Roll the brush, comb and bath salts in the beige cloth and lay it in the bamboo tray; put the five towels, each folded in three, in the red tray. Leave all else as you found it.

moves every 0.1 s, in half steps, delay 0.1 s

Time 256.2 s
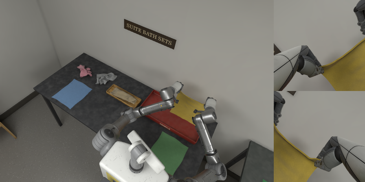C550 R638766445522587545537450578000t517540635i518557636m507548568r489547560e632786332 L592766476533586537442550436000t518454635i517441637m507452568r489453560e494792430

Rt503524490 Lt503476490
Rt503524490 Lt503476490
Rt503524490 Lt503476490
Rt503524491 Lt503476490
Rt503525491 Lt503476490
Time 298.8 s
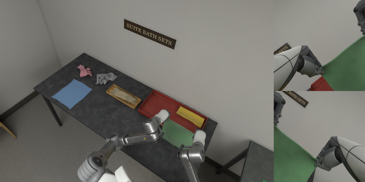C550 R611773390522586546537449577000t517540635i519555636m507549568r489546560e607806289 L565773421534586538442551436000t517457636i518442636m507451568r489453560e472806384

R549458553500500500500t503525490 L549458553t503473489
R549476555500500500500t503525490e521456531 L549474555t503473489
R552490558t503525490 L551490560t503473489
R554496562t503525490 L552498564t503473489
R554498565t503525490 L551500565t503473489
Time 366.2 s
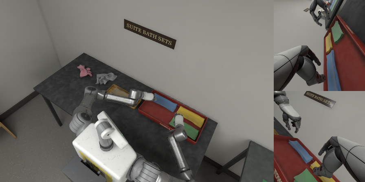C550 R591817441507585553510447584027t514521634i516581636m507547580r489543571e593805309 L546821495534580550407523527019t514474634i517424635m507453580r489456571e418779469

R493496441497486500500 L510506490515528519500
R493496444499488501500 L511506488512526517500
R493496449497490503500 L510506490510524515500
R495496456497490500500 L507508493509520514500
R495498462497492500500 L506508494507518513500
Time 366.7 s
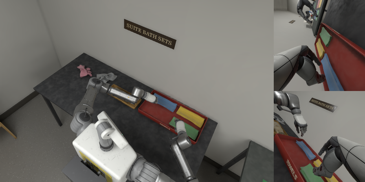C550 R589816427502586551502449586027t514521634i516581636m507547580r489543571e598795294 L549823493534579552414504550019t514474634i517424635m507453580r489456571e426761476

R494498469499494501500 L506506494506514511500
R494498475499494501500 L503504494504510507500
R495498482 L501504496503508506500
R495498487 L500502497503506506500
R496498493500498500500 L500500497501504501500
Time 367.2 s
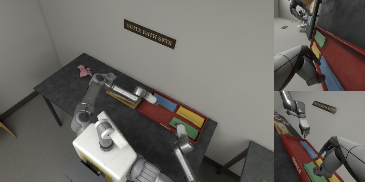C550 R588816420499586550498450586027t514521634i516581636m507547580r489543571e600789286 L551825492533579552420495560019t514474634i517424635m507453580r489456571e434751477

L497500497500502500500
L496498499
hold
R499498499
hold
hold
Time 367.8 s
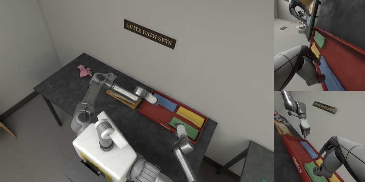C550 R588816420498586550497450586027t514521634i516581636m507547580r489543571e600788286 L551825492534579552420495560019t514474634i517424635m507453580r489456571e434750477

L497500497
hold
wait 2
B500501500
B499506500
B497513500
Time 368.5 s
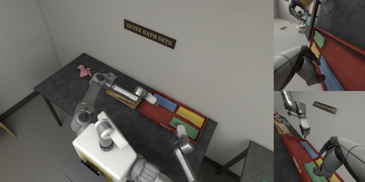C550 R588816420498586550497450586027t514521634i516581636m507547580r489543571e600788286 L551826491534579552420495560019t514474634i517424635m507453580r489456571e434750478

B496520500
B494526501
B493533501
B492539501
B491545501
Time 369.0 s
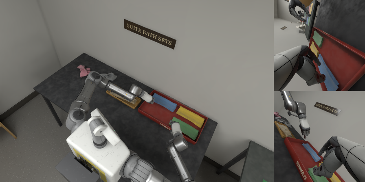C550 R577816425498586550497450586027t514521634i516581636m507547580r489543571e589788290 L540826496533579552420495560019t514474634i517424635m507453580r489456571e422750482

B489550501
B488555501
B487559501
B486563502
B486567502
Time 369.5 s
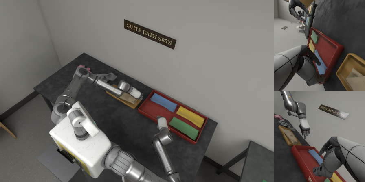C550 R548816437498586550497450586027t514521634i516581636m507547580r489543571e558788304 L511826508533579552420495560019t514474634i517424635m507453580r489456571e390750495

B485570502
B485572501
B484573501
B484574502
B484573502
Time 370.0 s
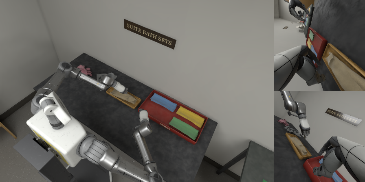C550 R516816450498586550496450586027t514521634i516581636m507547580r489543571e529788316 L478826521533579552420495559019t514474634i517424635m507453580r489456571e361750506

B485573502
B485572501
B485570501
B485567502
B486564502
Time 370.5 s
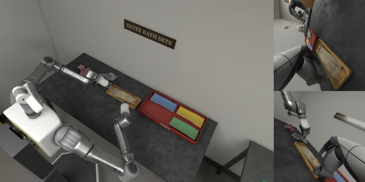C550 R479816465498586550496450586027t514521634i516581636m507547580r489543571e493788331 L441826536533579552419495559019t514474634i517424635m507453580r489456571e324750520

B487561501
B488556501
B489551501
B490546501
B492540501
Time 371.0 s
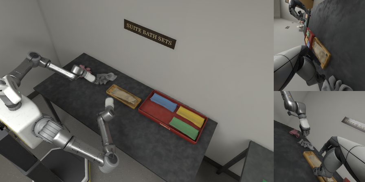C550 R447816478498586550495450586027t514521634i516581636m507547580r489543571e460788345 L408826549533579552419495559019t514474634i517424635m507453580r489456571e289750533

B493534501
B494528501
B495521501
B497514500
B499508500
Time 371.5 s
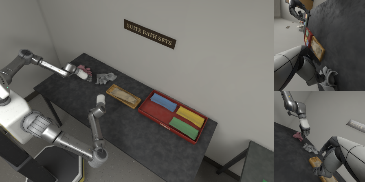C550 R432816484497586550495450586027t514521634i516581636m507547580r489543571e447788350 L392826555533579552419495558019t514474634i517424635m507453580r489456571e276750538

hold
hold
hold
hold
hold
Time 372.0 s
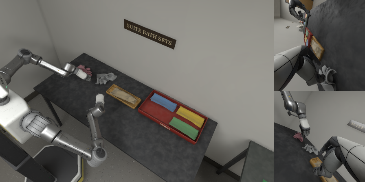C550 R431816484497586550495450586027t514521634i516581636m507547580r489543571e446788350 L392826555532579552419495558019t514474634i517424635m507453580r489456571e275750538

hold
hold
hold
L500504500
L503510500501502499500
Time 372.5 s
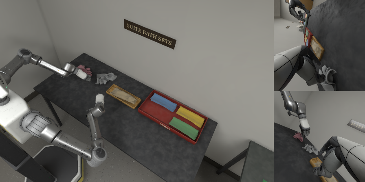C550 R431816484497586550495450586027t514521634i516581636m507547580r489543571e446788350 L392826555532579552419495558019t514474634i517424635m507453580r489456571e275750538

L506520503500506497500
L509530505500508497500
L514540508500510497500
L519546509498512496500
L519546512498514496500
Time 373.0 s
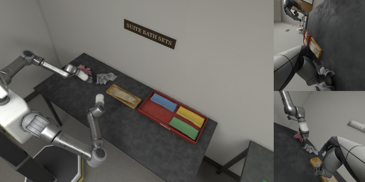C550 R431816484497586550495450586027t514521634i516581636m507547580r489543571e446788350 L396835557538578549424497564019t514474634i517424635m507453580r489456571e282753537

L519544512500514494500
L519538512501514496500
L516534512501512496500
L516528515500508497500
L516528515499504499500
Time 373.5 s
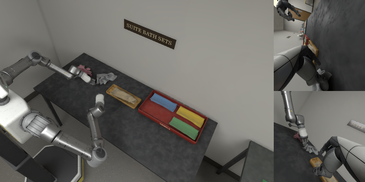C550 R431816484497586550495450586027t514521634i516581636m507547580r489543571e446788350 L401845560546577545431499572019t514474634i517424635m507453580r489456571e294751534

L519522515
L517522514
L514520514
L512516514
L509510511501500499500
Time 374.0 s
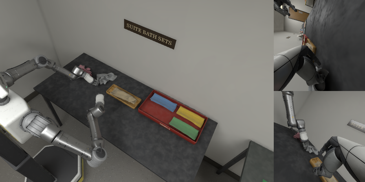C550 R431816484497586550495450586027t514521634i516581636m507547580r489543571e446788350 L406851565547577543432500573019t514474634i517424635m507453580r489456571e307755529

L509506508
L504502507
L501500501e508518491
Le501514496
hold
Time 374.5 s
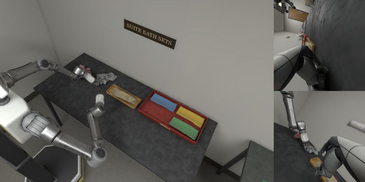C550 R431816484497586550495450586027t514521634i516581636m507547580r489543571e446788350 L409853567547576544432500573019t514474634i517424635m507453580r489456571e311760526

L496498499500500500500
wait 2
L496498499
hold
Lt501496500i500503500
Lt501495500i500504500
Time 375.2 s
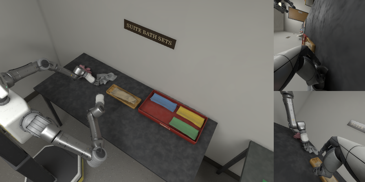C550 R431816484497586550495450586027t514521634i516581636m507547580r489543571e446788350 L409853567547577544432500573019t514474634i517424635m507453580r489456571e311760526

Lt501495500
Lt501496500i500504500
Lt501496500i500504500
Li500504500
Lt501497500i500504500
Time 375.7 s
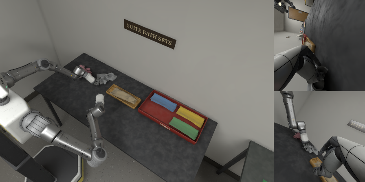C550 R431816484497586550495450586027t514521634i516581636m507547580r489543571e446788350 L409853567547577544432500573010t516468634i517430635m507453580r489456571e311760526

Lt501497500i500504500
Lt501496500i500505500
Li500505500
Lt500497500i500505500
Lt501497500i501505500
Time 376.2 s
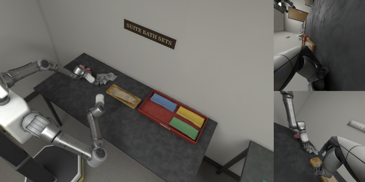C550 R431816484497586550495450586027t514521634i516581636m507547580r489543571e446788350 L409853567547577544432500573001t516462634i517437636m507453580r489456571e311760526

Lt501497500i501505500
Lt501496500i501505500
Li501506499
Lt501495500i501507499
Lt501494499i501507498
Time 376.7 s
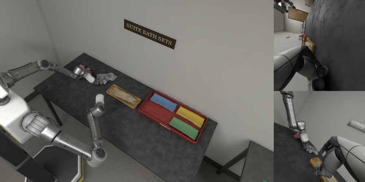C550 R431816484497586550495450586027t514521634i516581636m507547580r489543571e446788350 L409853567547577544432500573000t517460635i518441636m507453580r489456571e311760526

Lt501496499i500503499
Lt501489496i501512496m500500499r500500499
Lt502481493i503520492m500500497r500500497
Lt503475490i505525489m500500496
Lt503475490r500500497
Lt503475491m500500497r500500497
Lt503475491m500500497r500500497
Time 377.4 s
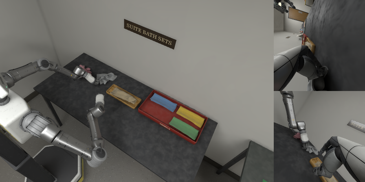C550 R431816484497586550495450586027t514521634i516581636m507547580r489543571e446788350 L409853567547577544432500573000t517460635i518442636m507453576r489456568e311760526

Lt503476491m500500497r500500497
Lt503476490m500500497r500499497
Lt503476490m500500497r500499497
Lt503476490m500500497r500499497
Lt503476491m500500497
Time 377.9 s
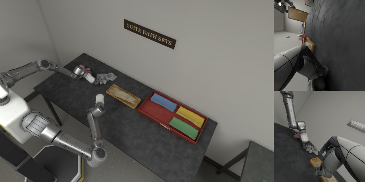C550 R431816484497586550495450586027t514521634i516581636m507547580r489543571e446788350 L409853567547577544432500573000t517460635i518442636m507453571r489455563e311760526

Lt503476491m500499498r500499498
Lt503476491m500499498
Lt503476490m500499499r500499499
Lt503476490
Lt503476491
Lt503476491
Lt503476491
Lt503475491
Lt503475491
Lt503476490
Lt503476490
Lt503476490
Lt503475490
Lt503475491
Lt503475491
Lt503475490
L493498499t503476490
Lt503476490
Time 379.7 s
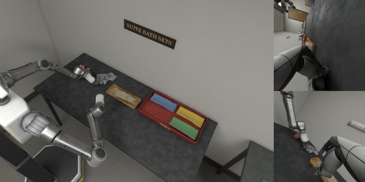C550 R431816484497586550495450586027t514521634i516581636m507547580r489543571e446788350 L409853567547577544432500573000t517459635i518442636m507452568r489454560e311760526

Lt503476490
Lt503475490
Lt503475490
Lt503475490
Lt503475490
Lt503475490
Lt503475490
Lt503475490
Lt503475490
Lt503475490
Lt503475490
Lt503475490
L497494497t503475490
L496488499t503475490
L496482499t503475490
L496480499t503475490
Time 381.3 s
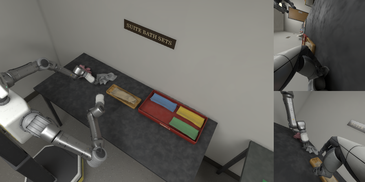C550 R431816484497586550495450586027t514521634i516581636m507547580r489543571e446788350 L408852567547577544432500573000t517460635i518442636m507452568r489454560e310759527

L497478497t503475490
L496474496t503475490
L494468497t503475490
L493464499t503475490
L493458499t503475490
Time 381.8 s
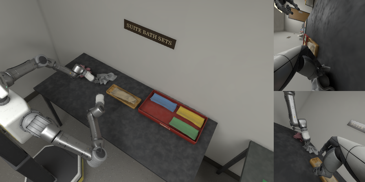C550 R431816484497586550495450586027t514521634i516581636m507547580r489543571e446788350 L408845567547576544432500573000t517460635i518442636m507452568r489454560e308754529

L493452499t503475490
L494446497t503475490
L493440496t503475490
L494438494500498500500t503475490
L494438494497492497500t503475490
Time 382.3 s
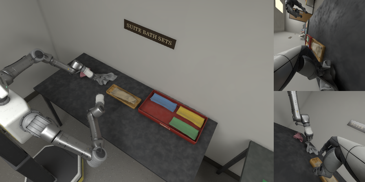C550 R431816484497586550495450586027t514521634i516581636m507547580r489543571e446788350 L407831566547576544431500573000t517460635i518442636m507452568r489454560e303740533

L494436494496486496500t503475490
L493438493494482494500t503475490
L494436492494480494500t503475490
L494436489493478493500t503475490
L494436489494478492500t503475490
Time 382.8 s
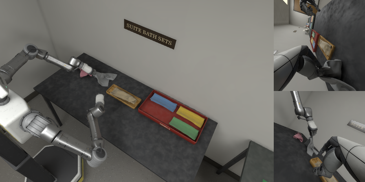C550 R431816484497586550495450586027t514521634i516581636m507547580r489543571e446788350 L406816565543577548422505562000t517460635i518443636m507452568r489454560e293736536

L493436490496478493500t503475490
L491438492496478493500t503475490
L493438490494478492500t503475490
L493438490494478492500t503475490
L493440487491480495500t503475490
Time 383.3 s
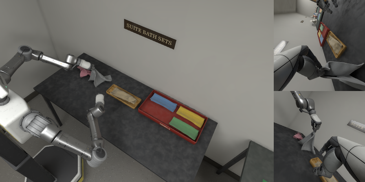C550 R431816484497586550495450586027t514521634i516581636m507547580r489543571e446788350 L405800563538577552411514544000t517460635i518443636m507452568r489454560e280742538

L491442489484484496500t503475490
L491440489473488496500t503475490
L490440490465490497500t503475490e497436500
L487440490460492498500t503475490e501428499
L486442489462494499500t503475490e500420494
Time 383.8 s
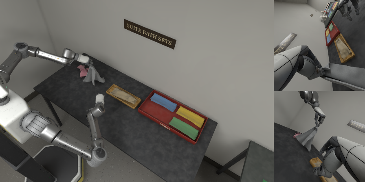C550 R431816484497586550495450586027t514521634i516581636m507547580r489543571e446788350 L403785560534586539407524528000t517460635i518443636m507452568r489454560e276735539

L484442488462494499500t503475490
L483444486460492501500t503475490
L483444486460492501500t503475490
L483450483462492499500t503475490
L481454485465494499500t503475490
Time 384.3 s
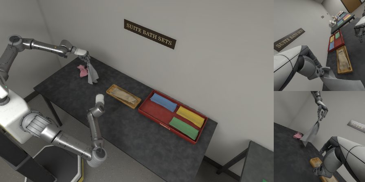C550 R431816484497586550495450586027t514521634i516581636m507547580r489543571e446788350 L400771556534594509406533512000t517460635i518443636m507452568r489454560e274718537

L481458485466494501500t503475490
L484462485469496501500t503475490
L486466486473496499500t503475490
L487472488476496499500t503475490
L487474490479496499500t503475490
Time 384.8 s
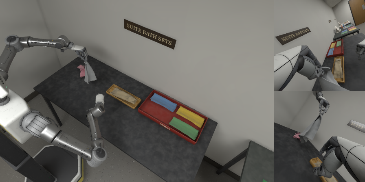C550 R431816484497586550495450586027t514521634i516581636m507547580r489543571e446788350 L396761551535592483406535497000t517460635i518443636m507452568r489454560e270719537

L488478492482496499500t503475490
L490482493486498500500t503475490
L491486492489498500500t503475490
L493488493492498500500t503475490
L494488494492498500500t503475490
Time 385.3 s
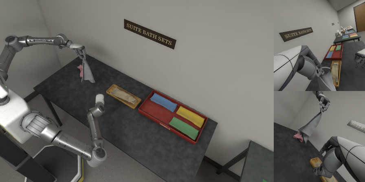C550 R431816484497586550495450586027t514521634i516581636m507547580r489543571e446788350 L394757549536589473407534491000t517460635i518443636m507452568r489454560e268719537

L493490496493498499500t503475490
Lt503475490
Lt503475490
Lt503475490
L499498499t503475490
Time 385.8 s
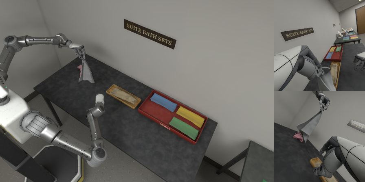C550 R431816484497586550495450586027t514521634i516581636m507547580r489543571e446788350 L393756549536588470407534489000t517460635i518443636m507452568r489454560e267719537

Lt503475490
Lt503475490
L499498499t503475490
Lt503475490
Lt503475490
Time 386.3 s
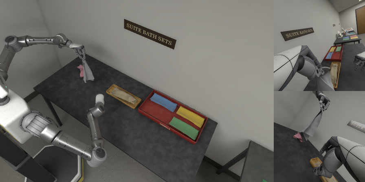C550 R431816484497586550495450586027t514521634i516581636m507547580r489543571e446788350 L394756549536588470407534489000t517460635i518443636m507452568r489454560e268720538

Lt503475490
Lt503475490
Lt503475490
Lt503475490
Lt503475490
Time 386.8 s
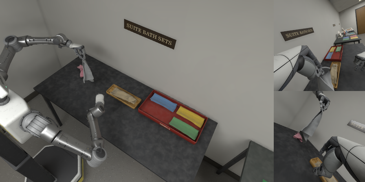C550 R431816484497586550495450586027t514521634i516581636m507547580r489543571e446788350 L394756549536588470407534489000t517460635i518443636m507452568r489454560e268720538

Lt503475490
Lt503475490
Lt503475490
Lt503475490
Lt503475490
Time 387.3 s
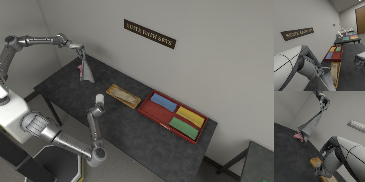C550 R431816484497586550495450586027t514521634i516581636m507547580r489543571e446788350 L394756549536588470407534489000t517460635i518443636m507452568r489454560e268720538

Lt503475490
Lt503475490
Lt503475490
Lt503475490
Lt503475490
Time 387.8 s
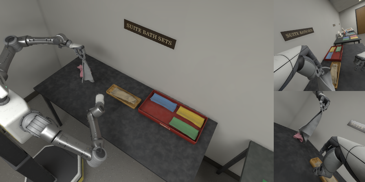C550 R431816484497586550495450586027t514521634i516581636m507547580r489543571e446788350 L394756549536588470407534489000t517460635i518443636m507452568r489454560e268720538

Lt503475490
Lt503475490
Lt503475490
Lt503475490
Lt503475490
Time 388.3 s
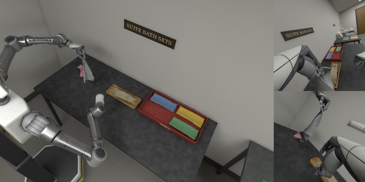C550 R431816484497586550495450586027t514521634i516581636m507547580r489543571e446788350 L394756549536588470407534489000t517460635i518443636m507452568r489454560e268720538

Lt503475490
Lt503475490
Lt503475490
Lt503475490
Lt503475490
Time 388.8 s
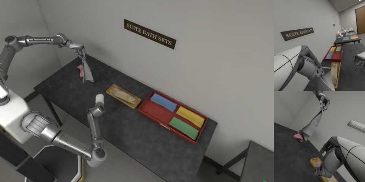C550 R431816484497586550495450586027t514521634i516581636m507547580r489543571e446788350 L394756549536588470407534489000t517460635i518443636m507452568r489454560e268720538

Lt503475490
Lt503475490
Lt503475490
Lt503475490
Lt503475490
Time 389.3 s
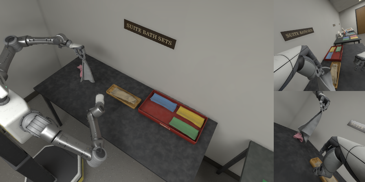C550 R431816484497586550495450586027t514521634i516581636m507547580r489543571e446788350 L394756549536588470407534489000t517460635i518443636m507452568r489454560e268720538

Lt503475490
Lt503475490
Lt503475490
Lt503475490
Lt503475490
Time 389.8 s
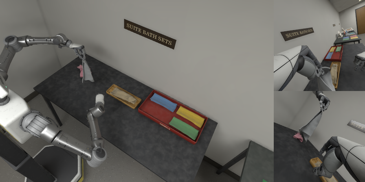C550 R431816484497586550495450586027t514521634i516581636m507547580r489543571e446788350 L394756549536588470407534489000t517460635i518443636m507452568r489454560e268720538

Lt503475490
Lt503475490
Lt503475490
Lt503475490
Lt503475490
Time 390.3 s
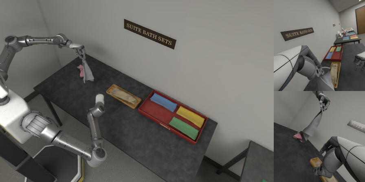C550 R431816484497586550495450586027t514521634i516581636m507547580r489543571e446788350 L394756549536588470407534489000t517460635i518443636m507452568r489454560e268720538

Lt503475490
Lt503475490
Lt503475490
Lt503475490
Lt503475490
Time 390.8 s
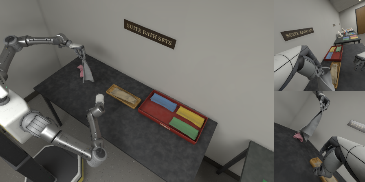C550 R431816484497586550495450586027t514521634i516581636m507547580r489543571e446788350 L394756549536588470407534489000t517460635i518443636m507452568r489454560e268720538

Lt503475490
Lt503475490
Lt503475490
Lt503475490
Lt503475490
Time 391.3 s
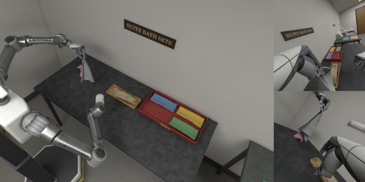C550 R431816484497586550495450586027t514521634i516581636m507547580r489543571e446788350 L394756549536588470407534489000t517460635i518443636m507452568r489454560e268720538

Lt503475490
Lt503475490
Lt503475490
Lt503475490
Lt503475490
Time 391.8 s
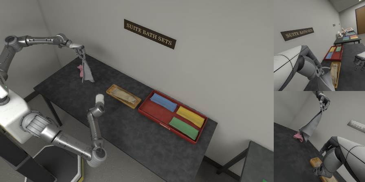C550 R431816484497586550495450586027t514521634i516581636m507547580r489543571e446788350 L394756549536588470407534489000t517460635i518443636m507452568r489454560e268720538

Lt503475490
Lt503475490
Lt503475490
Lt503475490
Lt503475490
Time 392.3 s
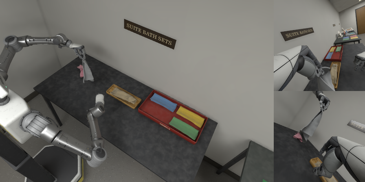C550 R431816484497586550495450586027t514521634i516581636m507547580r489543571e446788350 L394756549536588470407534489000t517460635i518443636m507452568r489454560e268720538

Lt503475490
Lt503475490
Lt503475490
Lt503475490
Lt503475490
